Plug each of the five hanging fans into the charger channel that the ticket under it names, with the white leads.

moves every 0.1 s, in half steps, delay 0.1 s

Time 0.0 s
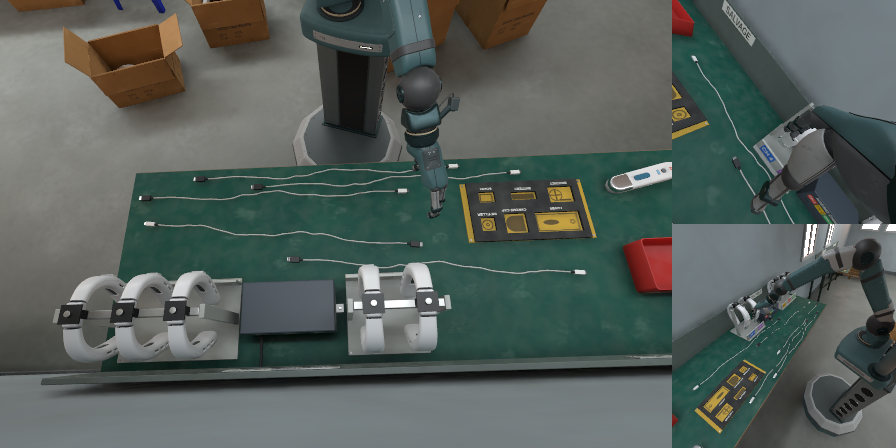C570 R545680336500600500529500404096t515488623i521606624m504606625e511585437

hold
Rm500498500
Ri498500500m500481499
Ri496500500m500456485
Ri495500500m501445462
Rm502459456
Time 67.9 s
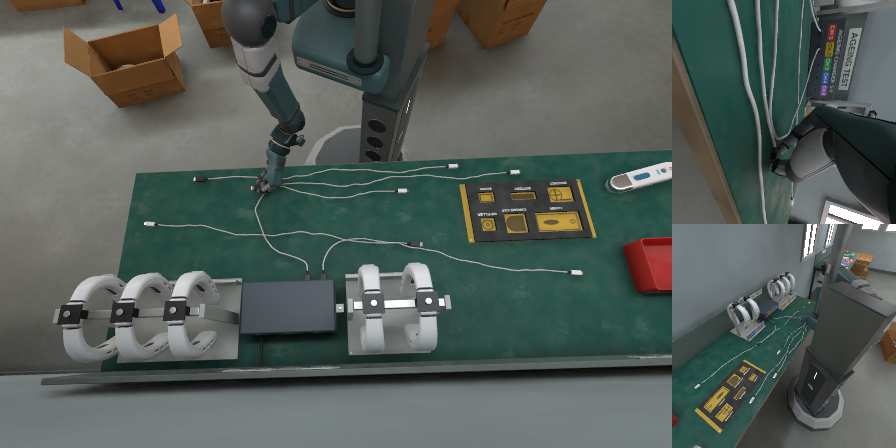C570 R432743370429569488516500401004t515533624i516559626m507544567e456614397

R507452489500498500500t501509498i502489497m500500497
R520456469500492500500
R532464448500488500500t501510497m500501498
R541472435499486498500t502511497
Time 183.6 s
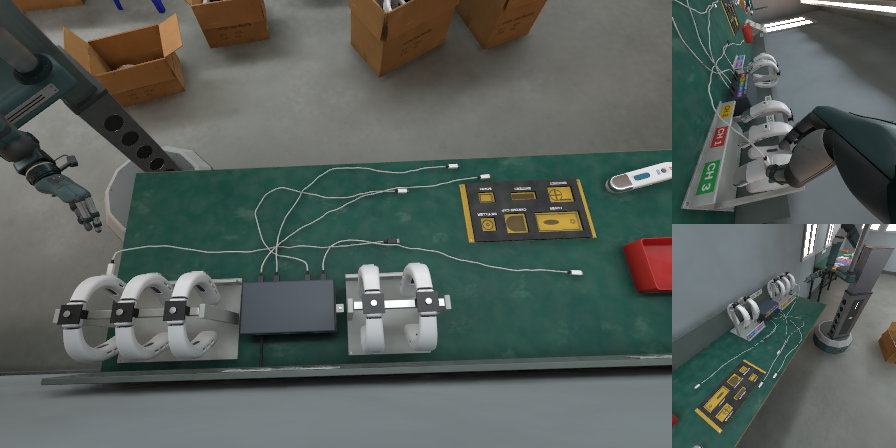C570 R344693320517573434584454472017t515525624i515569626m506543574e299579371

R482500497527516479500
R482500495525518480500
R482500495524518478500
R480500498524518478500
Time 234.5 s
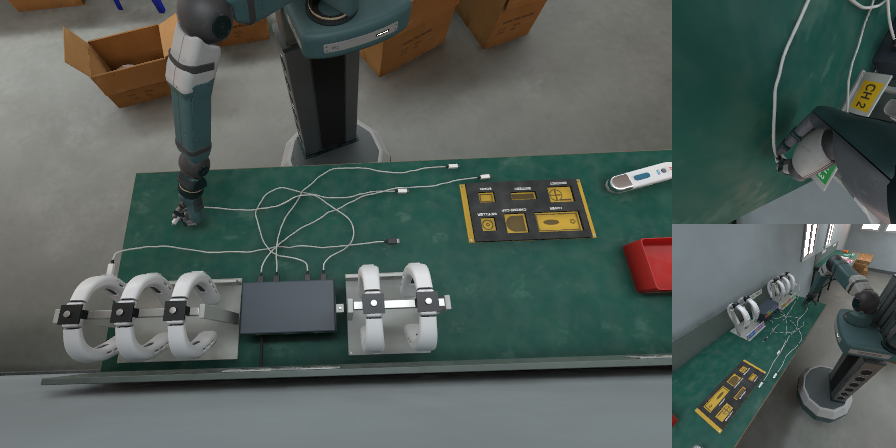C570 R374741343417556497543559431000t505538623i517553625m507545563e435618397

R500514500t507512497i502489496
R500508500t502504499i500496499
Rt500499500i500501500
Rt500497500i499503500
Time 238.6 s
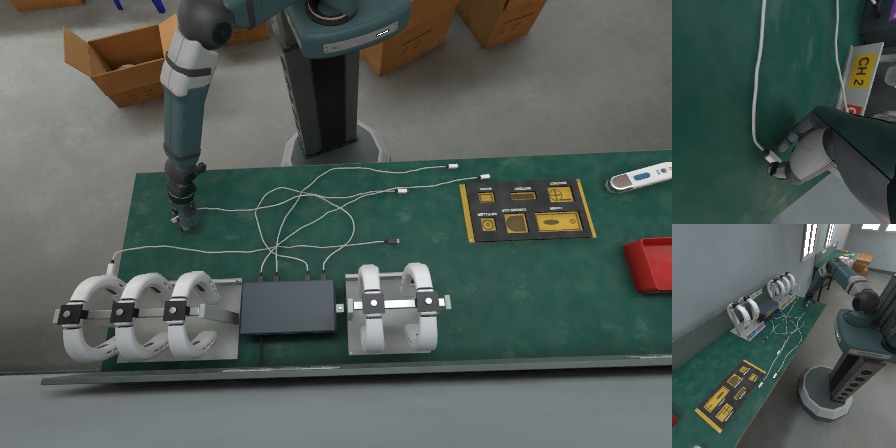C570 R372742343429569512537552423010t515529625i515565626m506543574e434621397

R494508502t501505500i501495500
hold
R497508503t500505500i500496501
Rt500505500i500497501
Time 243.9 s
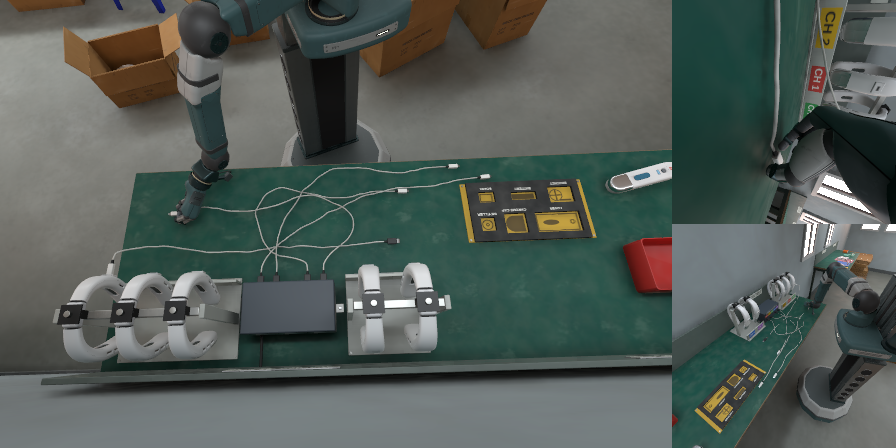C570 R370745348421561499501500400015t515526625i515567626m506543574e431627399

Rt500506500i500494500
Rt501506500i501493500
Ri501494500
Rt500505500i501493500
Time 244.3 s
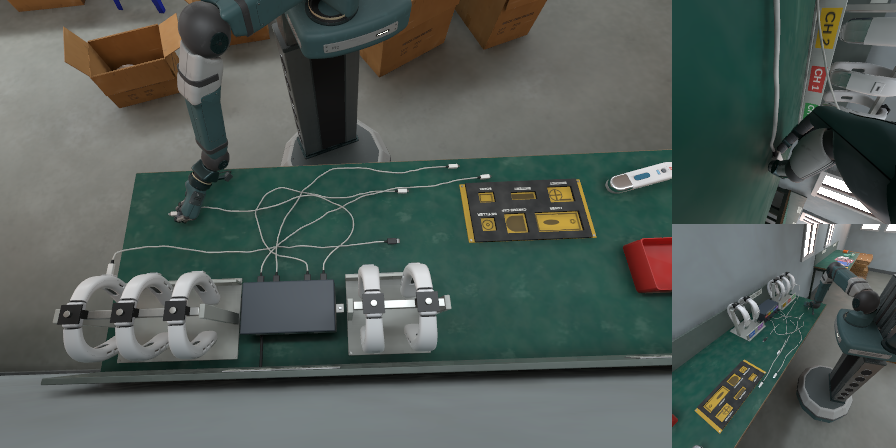C570 R370745348421561499501500400004t515533625i515560626m506543574e431627399

Rt500503499i501495499
Rt500507498i501492497m500500499
Rt501510496i502489495m500500497
Rt501508497i502491496
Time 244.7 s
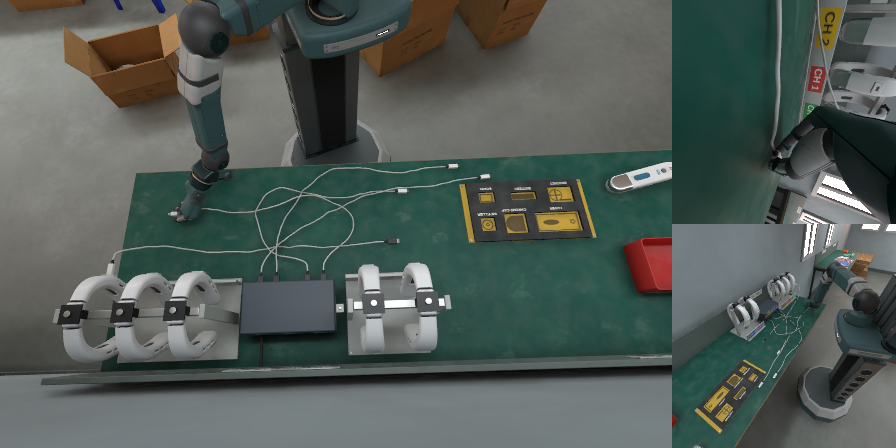C570 R370745348421561499501500400002t515534625i516558626m506543573e431627399

Rt500504498i501495498m500500497
Rt500504499m500500497
Rm500500497
Rm500500497
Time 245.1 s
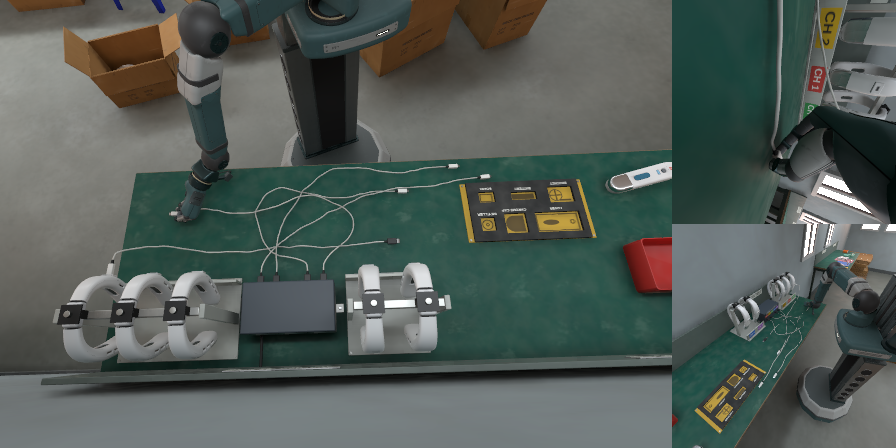C570 R370745348421561499501500400002t515534624i516558625m507543569e431627399

hold
R500498500
R500484500
R500464500
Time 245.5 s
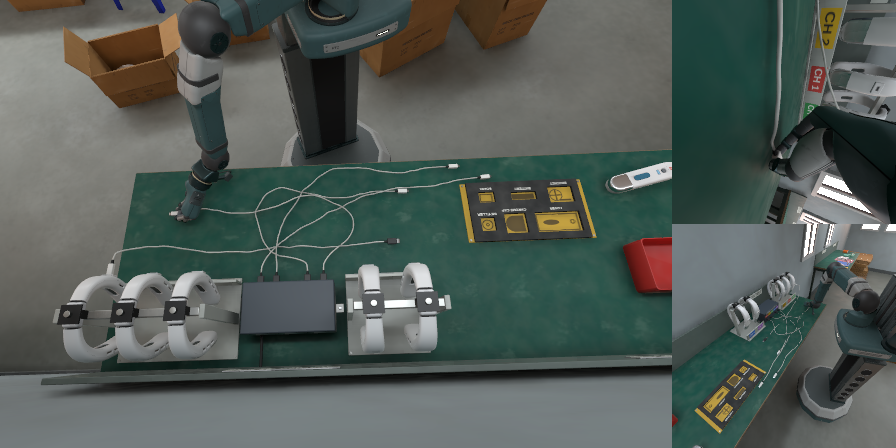C570 R370744348421561499501500400002t515534624i516558625m507544567e431626399

R500452500
R499446503
R497436505499502498500
R496424508
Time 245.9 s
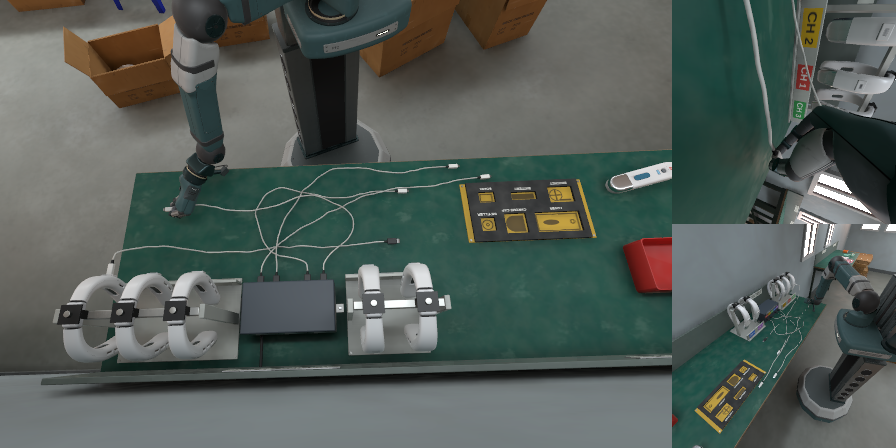C570 R370734348421561499501500400002t515534624i516558625m507544567e432618400

R495416510500502500500
R495412512
R494410514500502500500
R489412518499504498500t501506498i501494498
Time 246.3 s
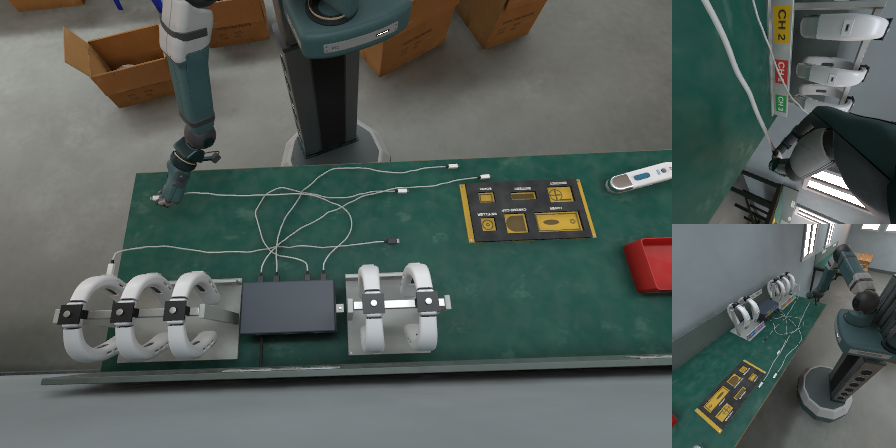C570 R369714351421562500499500400002t515534624i516558625m507544567e436599405

R483420533499508496500t501505499i501495499m500501499
R476432549498514494500
R468450565495518491500
R462468575495522489500
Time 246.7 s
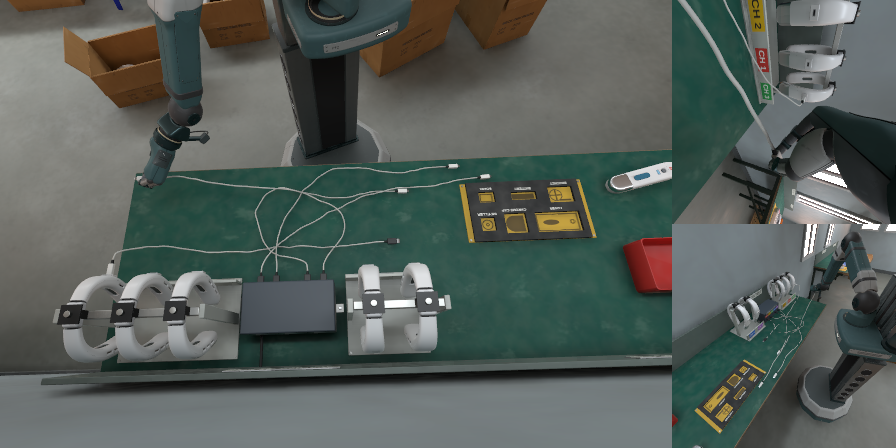C570 R365699360424565506490498400003t516534624i516558626m507544566e438586414

R460478580495524489500
R463484576495522489500
R476492549498514492500
R489498520
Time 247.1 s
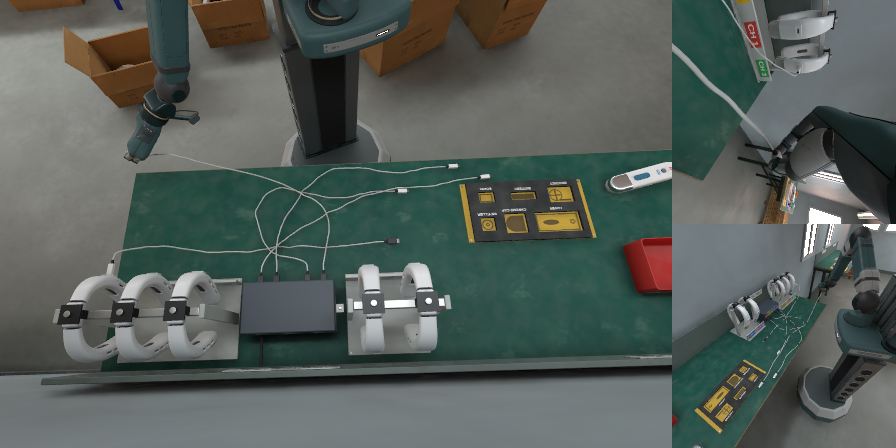C570 R358696374431571514476496403003t516534624i516558626m507545566e437582421

R497500505
hold
hold
hold
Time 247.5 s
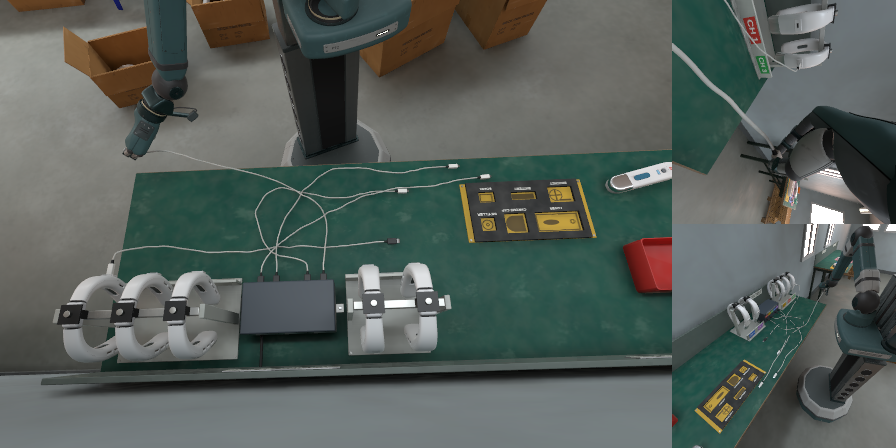C570 R358696375431571515476496403003t516534624i516558626m507545566e437582422

hold
hold
hold
hold
B500500506
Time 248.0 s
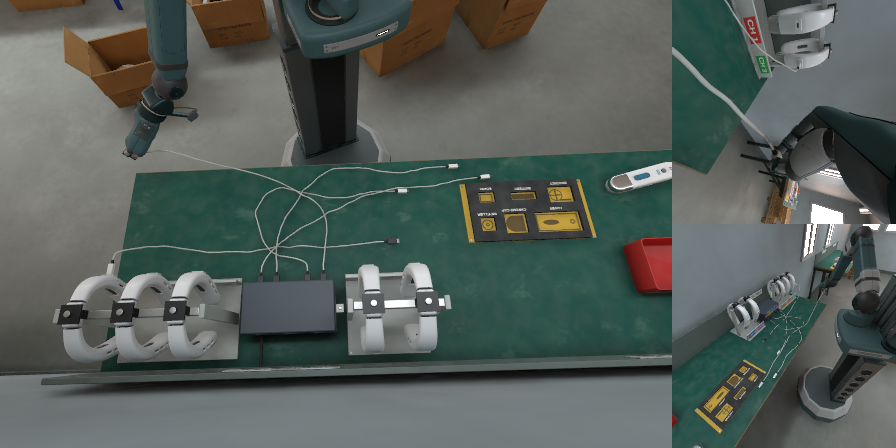C570 R358696375431571515476496403003t516534624i516558626m507545566e437582422

B500500517
B500500533
R501500497 B500500547
B500500559
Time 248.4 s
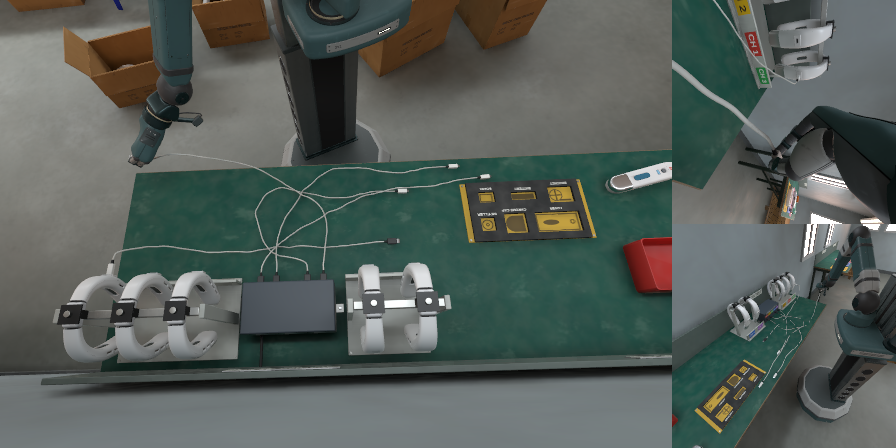C570 R367696364430571509484496401003t516534624i516558626m507545566e441582417

R502498499 B500500567
R502498499 B500500572
B500500575
B500500575
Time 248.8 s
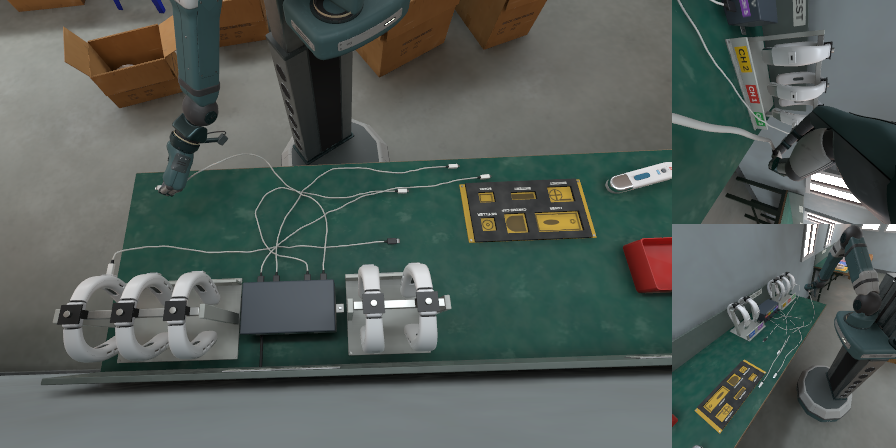C570 R392696342430571494505496400003t516534624i516558626m507545566e454582409

B500500571
B500500564
B500500554
B500500543
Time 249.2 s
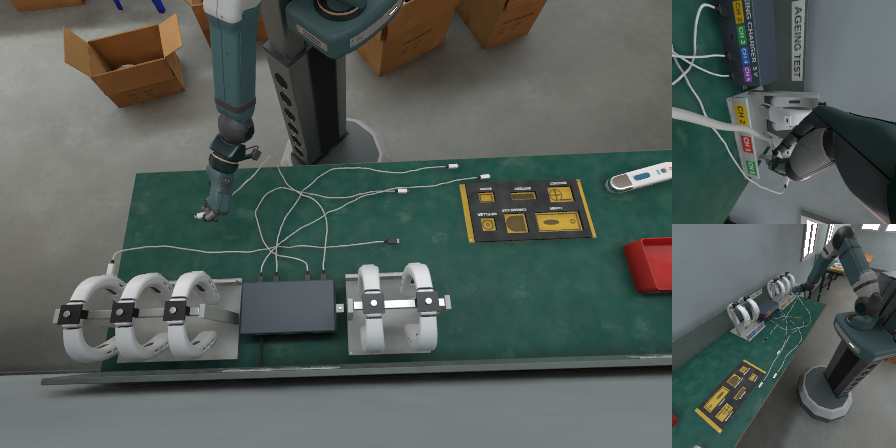C570 R419696326432571480524496403003t516534624i516558626m507545566e466582404

R500500500 B500500530
R498500501 B500500515
R496500501 B498500505
R498500501 B494500504
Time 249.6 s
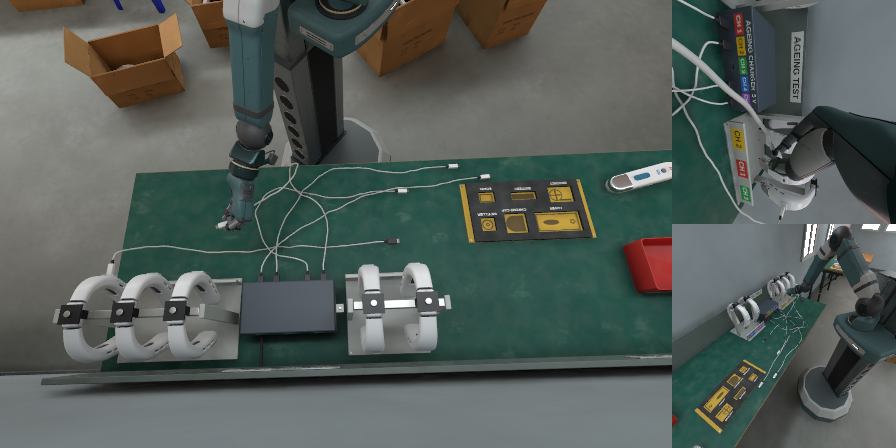C570 R427696323433571477529496404003t516534624i516558626m507545566e470582403

B488500509
B483500516
B477500521
B471499526
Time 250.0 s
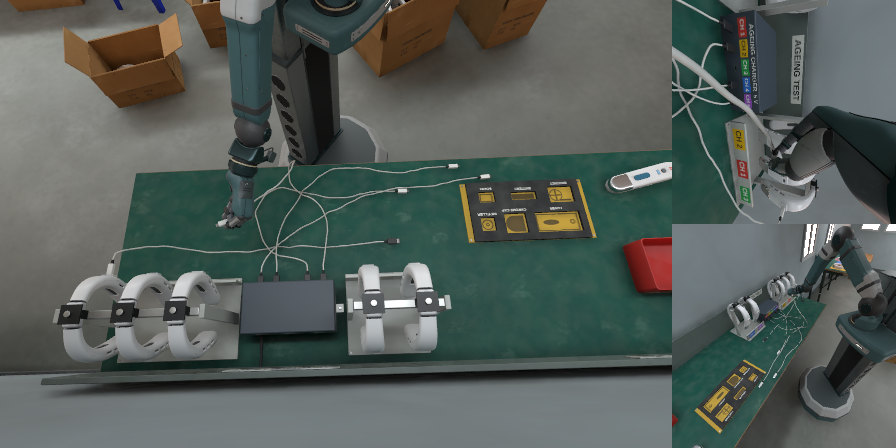C570 R427696325434571474533496406003t516534624i516558626m507545566e467582407

R503500501 B466499531
B461499534
B457499537
B452498543
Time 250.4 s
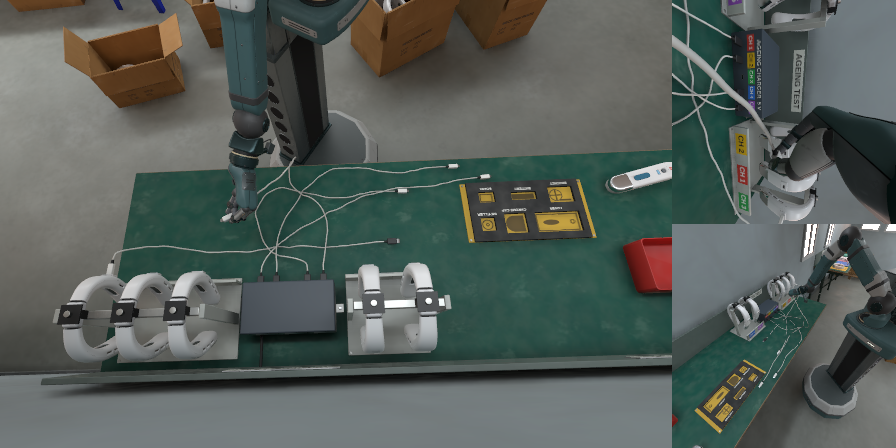C570 R429696329437571468542496409003t516534624i516558626m507545566e461582414

B447498548
B443497550
B440497553
B436497556
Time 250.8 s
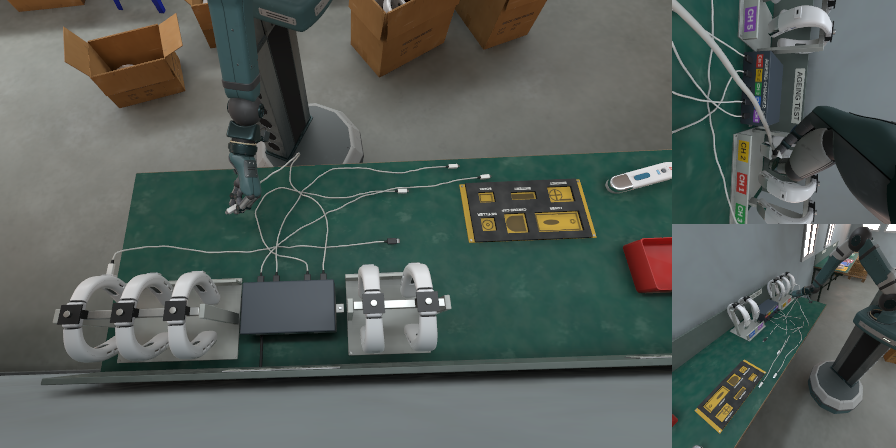C570 R432696335443571458555496417003t516534624i516558626m507545566e450582424

B433496557
R500500500 B430496561
B429496563
B428495563
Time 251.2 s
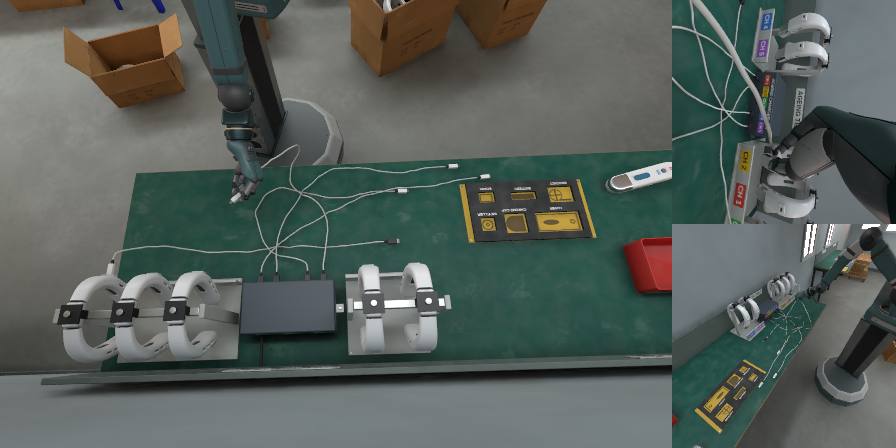C570 R432696344451571449569496428003t516534624i516558626m507545566e434582435

B426495566
B424495565
R499500498t501506498i501494498m500500501 B424495565
Rt501505498i500495498 B424495566
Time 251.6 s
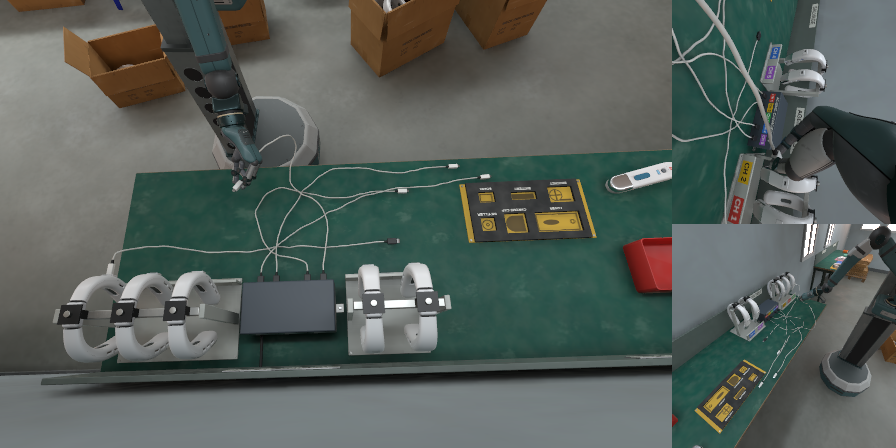C570 R432696353462571440582496443002t516534624i516558626m507545566e416582442

R502500499 B425495565
B425495564
Rt500504499 B426495564
Rt500505499i501494498 B428495562
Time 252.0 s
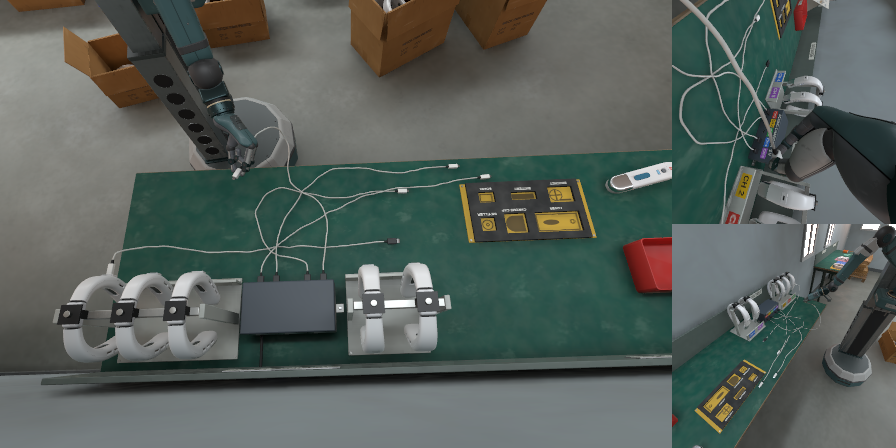C570 R429696361475571434592496461002t516534624i516559625m507545567e396582446

Rt500504499 B430495561
Rt500505499i501495499 B432496558
B435496555
B439496553
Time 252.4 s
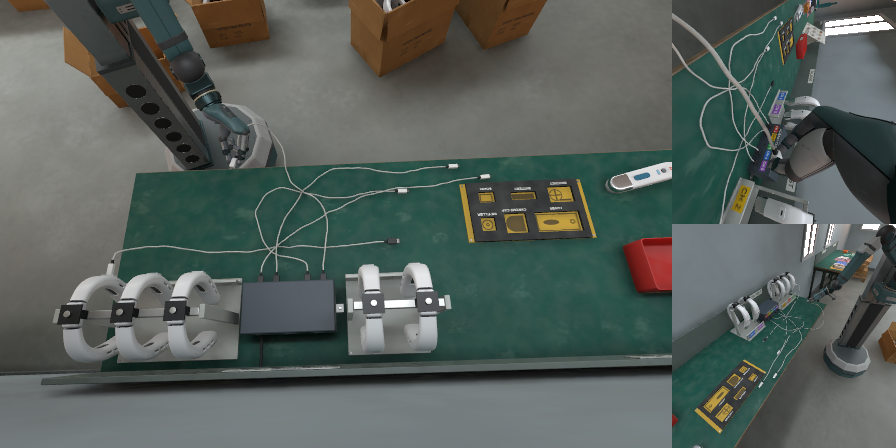C570 R425696368487571431597496477002t516534624i516559626m507545567e378582446

B442496551
B446497545
B450497541
R499500498 B455498537
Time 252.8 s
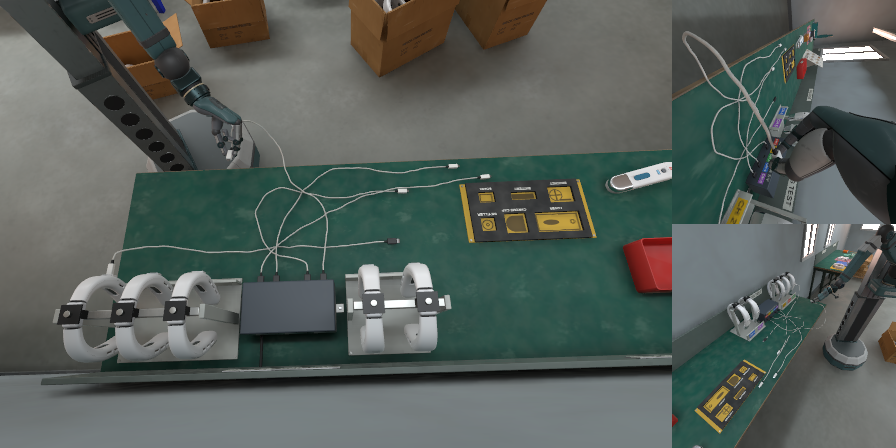C570 R422696374497571429600496492002t516534624i516559626m507545567e363582444

B459498533
B464499527
B470499523
B475499519
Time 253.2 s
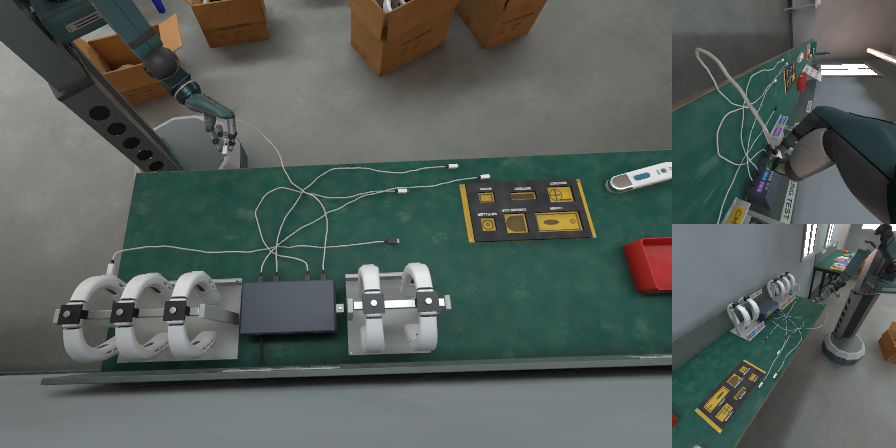C570 R419696377504571429600496502002t516534624i516559626m507545567e354582441

B480499515
R500500500 B485499509
B491500505
R500500500 B496500501
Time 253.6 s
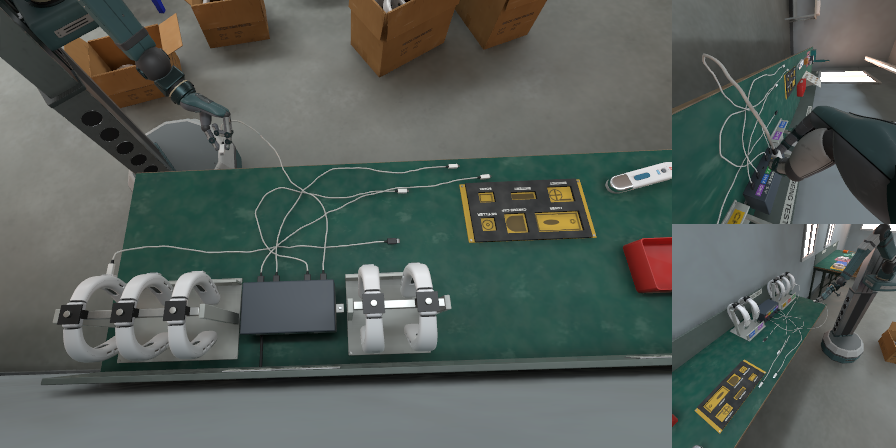C570 R417696377506571430600496505002t516534624i516559626m507545567e349582439

B492500496
B480500488
B464500476
R494498494t499505499i501493498 B452501464
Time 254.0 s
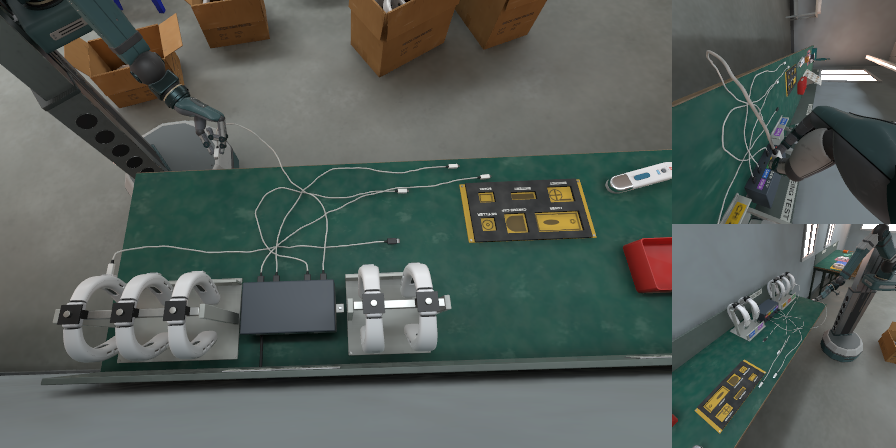C570 R409696369505571429600496503002t516534624i516559626m507545567e342582432

Rt499506498i501492497m500500499 B444502456
R500500500i501493498 B439503453
Rt500505499i500495499 B438503453
B440503456
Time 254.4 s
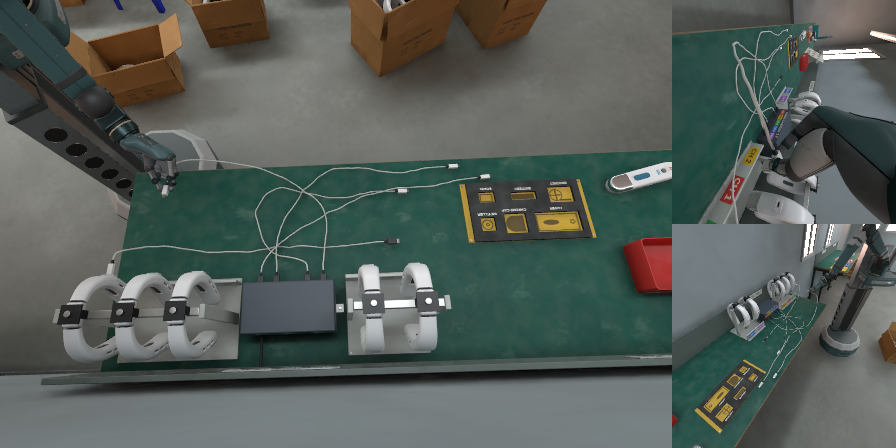C570 R380696344497571429600496492002t515534624i516558626m507545566e324582417

Ri501494498 B446503461
Rt500504499m500500501 B456503468
B469502477
R503500503500500500500t501506498i501494498 B483502488
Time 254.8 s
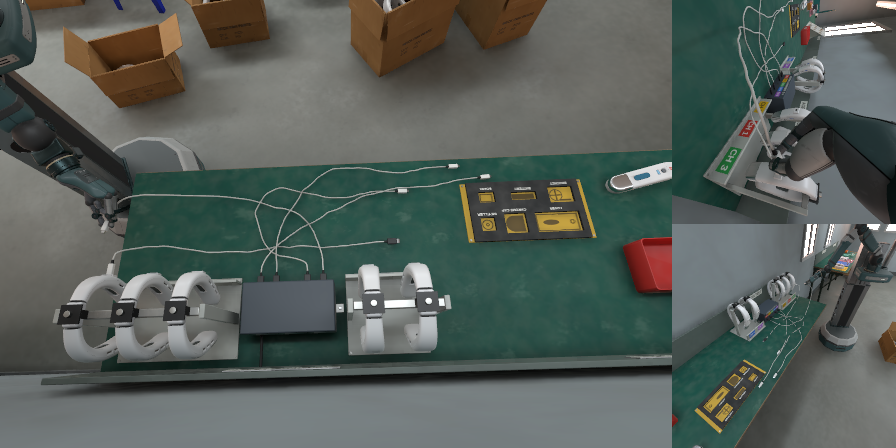C570 R348696322490571430598496482002t515534625i516558626m507545567e299582399

R503500503t501508498i501492498m500500499
Rt501507498i501493498m500500498
Rt500505499i501494498
Rt500504499
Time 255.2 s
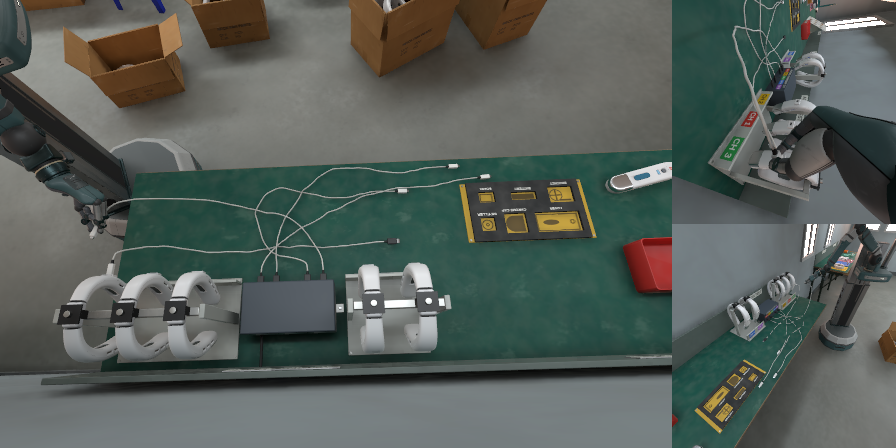C570 R345696320489571430598496481002t516534624i516558626m507545565e294582396

Rm500500501
Ri501495499
hold
hold
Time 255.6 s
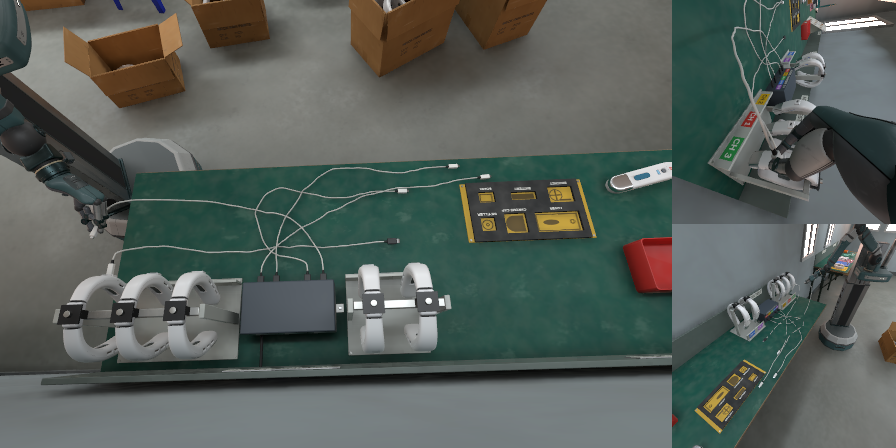C570 R345696320489571430598496481003t515534624i516558626m507545566e294582396

hold
B500500500
hold
R509500508500498500500
R534500529504494499500
R559498549506490498500
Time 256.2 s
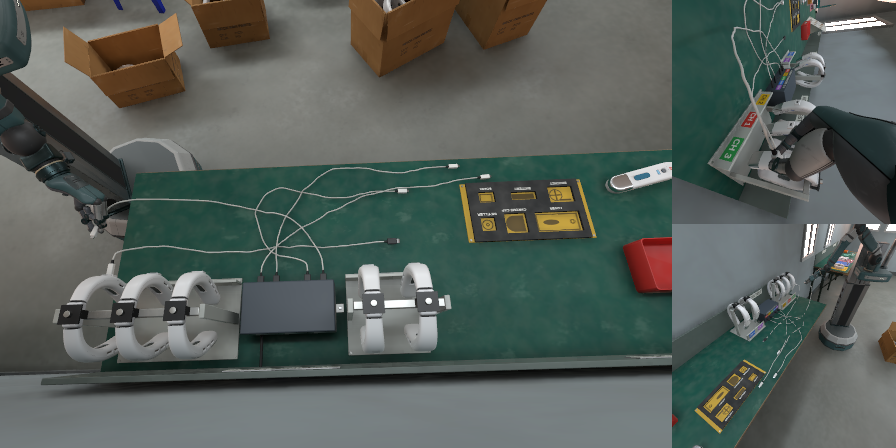C570 R346696321490571430598496481003t515534624i516558626m507545566e295582397

R572498555506488498500
R572500557508488498500
R573500559508488498500
R575498558508488498500
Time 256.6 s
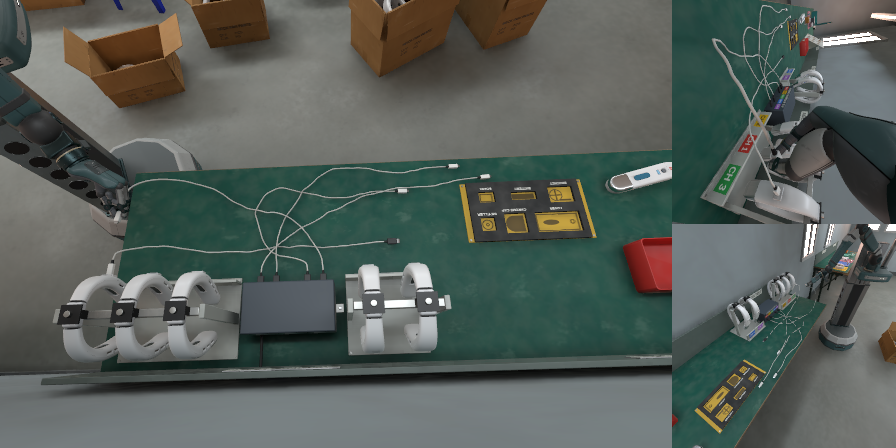C570 R359696332496574433599495489003t515534624i516558626m507545566e300582401

R575498558506486498500
R573500559506488500500
R573500559508488500500
R573498561508488500500
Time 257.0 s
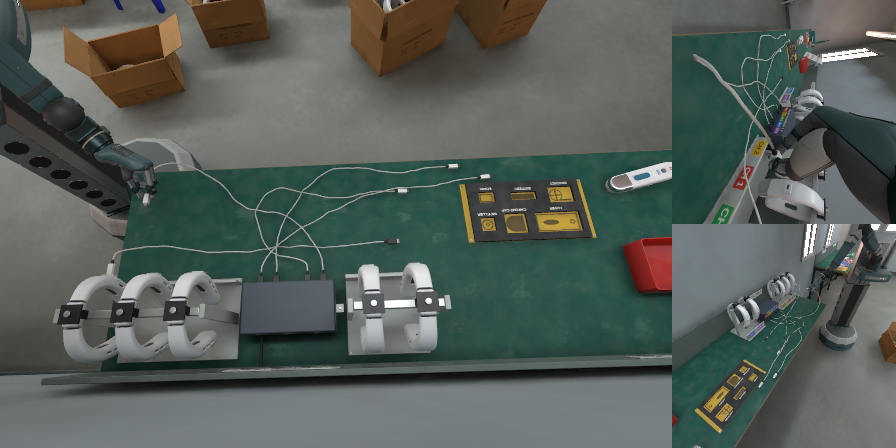C570 R376696345503578437600495499003t515534624i516558626m507545566e307583408

R575498560506488498500
R565498553506490498500
R537500532
R514500512502498499500
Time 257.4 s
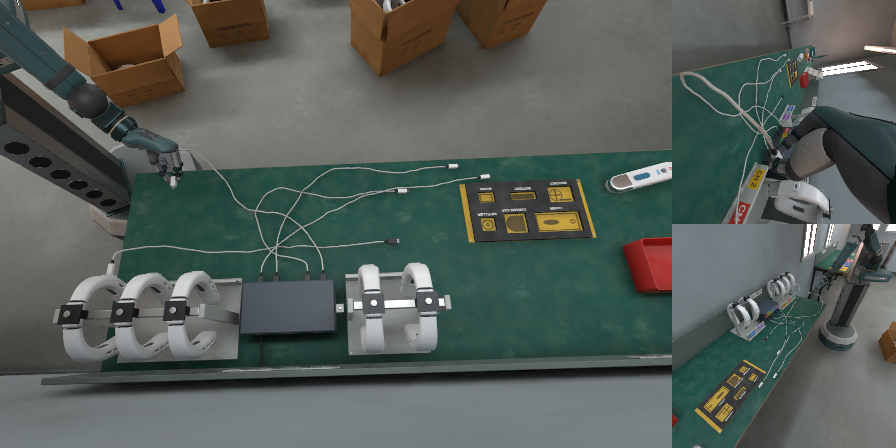C570 R389696355508580441600494505003t515534624i516558626m507545566e311584412

hold
Rt501505499
hold
B500500499
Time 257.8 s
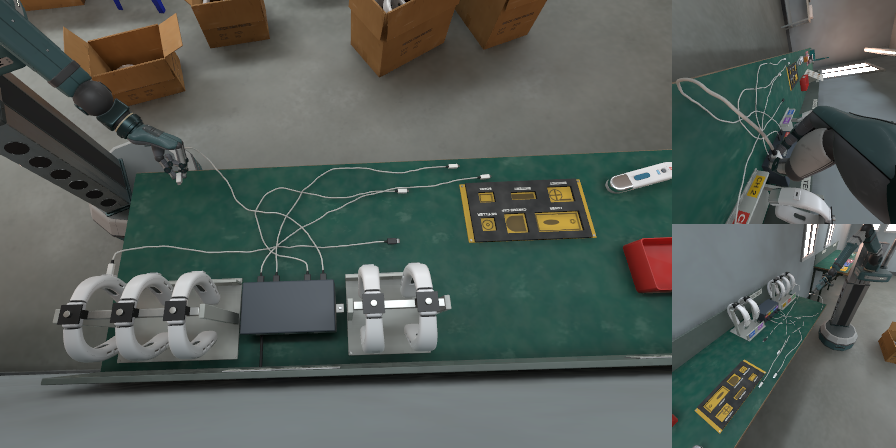C570 R391696357508581441600494506003t516534625i516558626m507545566e312584412

B494500490
B483500474
R495498497 B472501457
R492496496 B466501448
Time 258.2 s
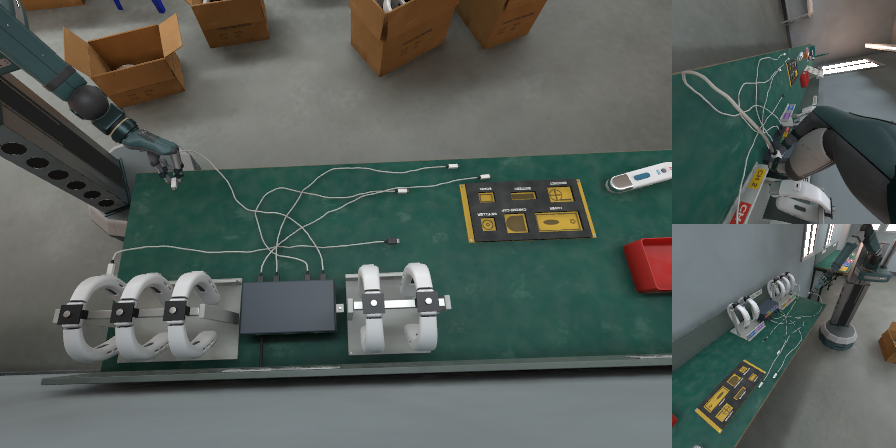C570 R386696350506580441600494503003t516534625i516558626m507545566e308584409

R497498499 B465501448
B471501457
B482500471
R503500501
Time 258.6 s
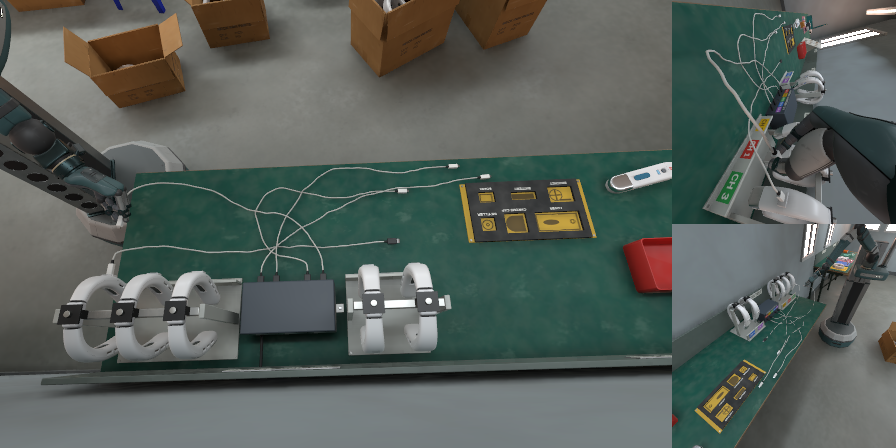C570 R356696325497581441599494488003t516534625i516558626m507545566e289584394

R506502505
hold
R497500499
hold
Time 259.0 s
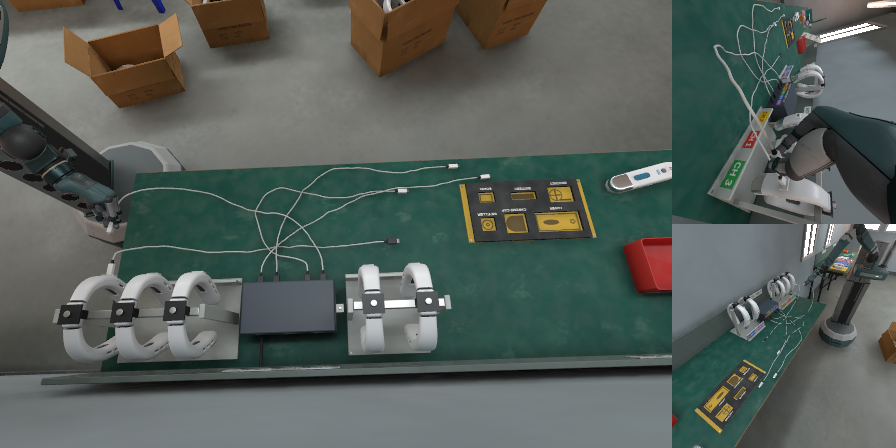C570 R354696323496581441599494486003t516534625i516558626m507545566e287584393

hold
hold
B500500500
hold
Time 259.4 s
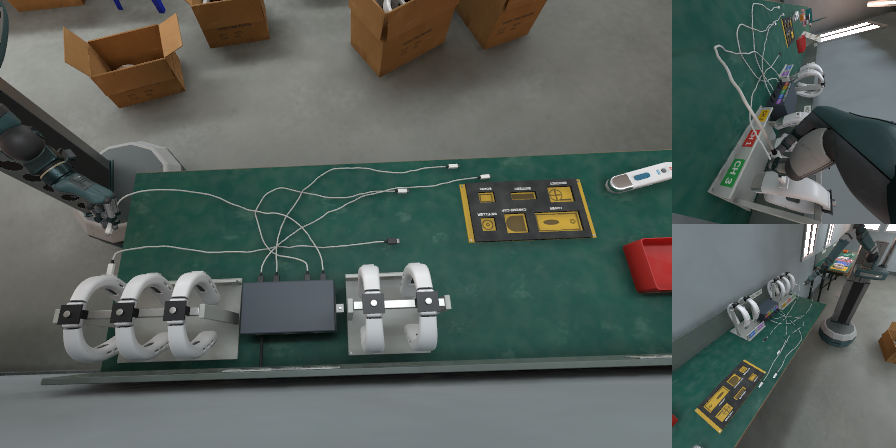C570 R353696322496581441599494486003t516534625i516558626m507545566e287584393

hold
R539504503498494501500t500506498i501493497m500499501
R577508505496488501500t500510497i501489496m500499500
R596510506494484502500t501513496i502487495m500500498
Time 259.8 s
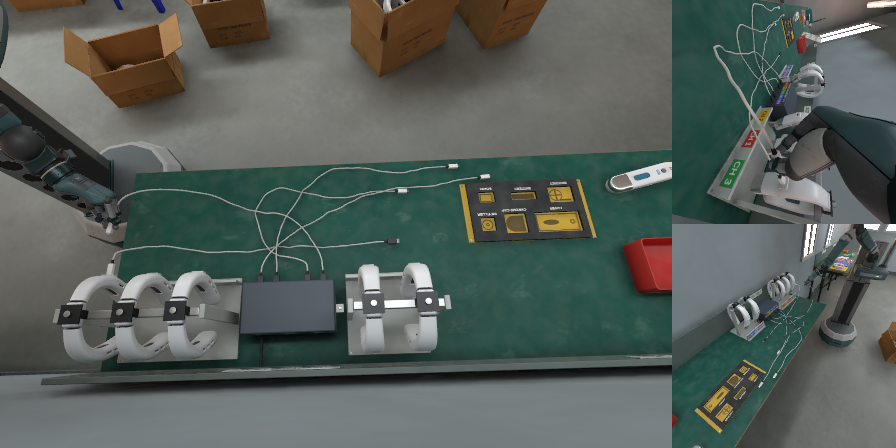C570 R356696322497580441599494487002t516534625i516558626m507544567e288585393

R596508506494484502500t501515495i502485495
R587508496496488501500t502518493i503483493m500501497
R574510481496492499500t502520492i504480491
R552512465497498499500t502522491i504477490
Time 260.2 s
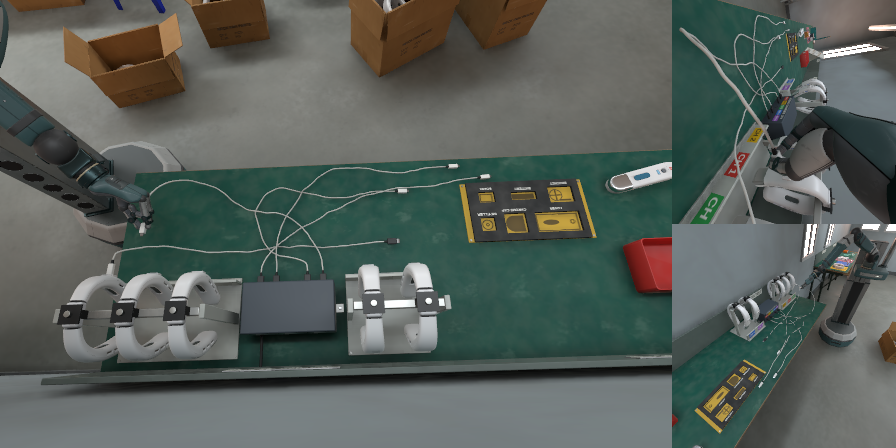C570 R377699322502578438600496498001t516535624i516557626m507545564e298598392

R527512452500502500500t502524490i503475488
R511510446500504500500t504525490i501474487
R505510450499506498500m500500499
R503508455
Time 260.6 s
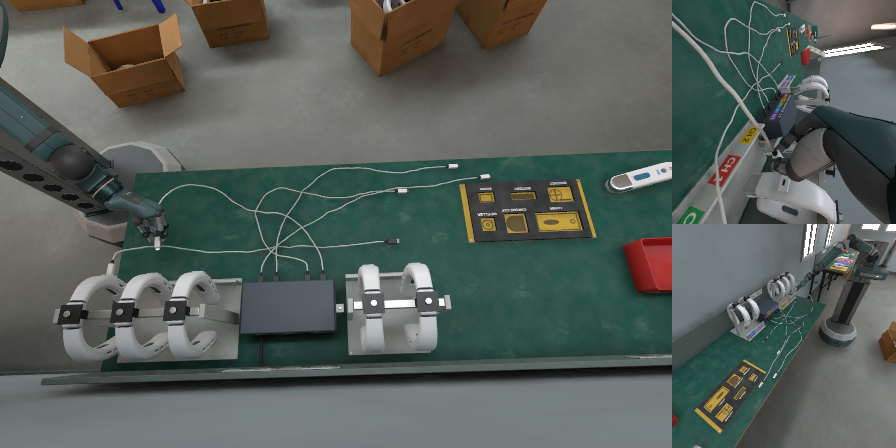C570 R382701311501578437600496497000t514536624i517557625m507545563e299607388

R500506460500504500500t505519493i503480492
R501502470t504511497i502488496
R500500481499502498500
R499500490
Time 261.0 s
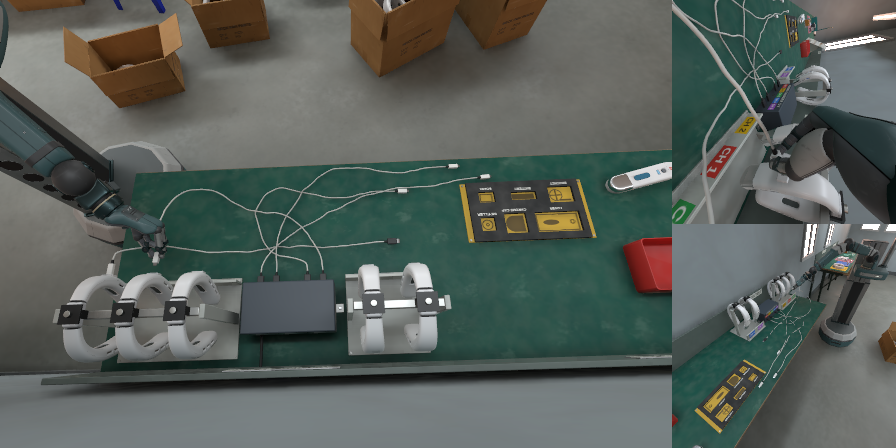C570 R383702304499578437600496494002t516535624i516557626m507545562e299613385

Rt501512496
hold
hold
hold
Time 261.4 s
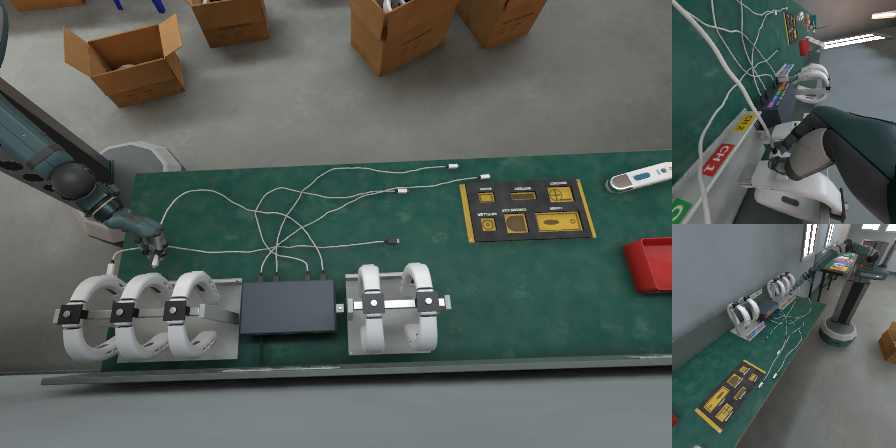C570 R383702303500578437600495493002t517535624i516557626m507545562e299613385

R501500497499498503500
R502500493495496506500
R502500493495494506500
R500500494495496506500t499512496
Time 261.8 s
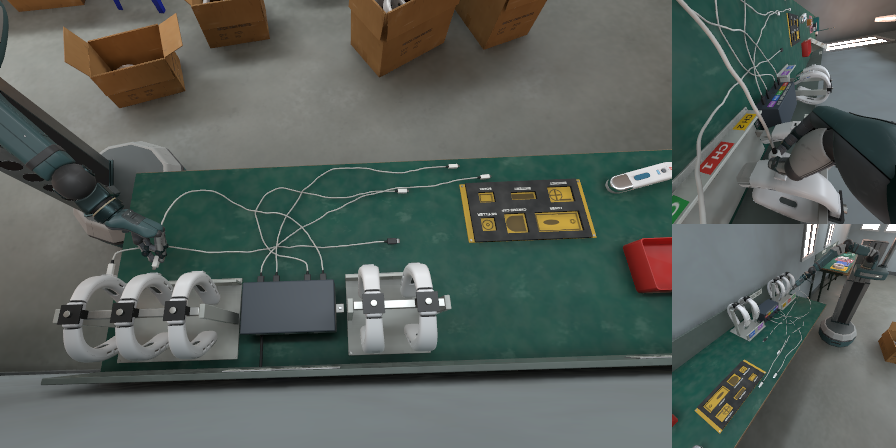C570 R383702302499576435600498496002t517535624i516557626m507545562e299614385

R502500493495496506500
R502502493497496505500
R501502496
R501500496498500501500
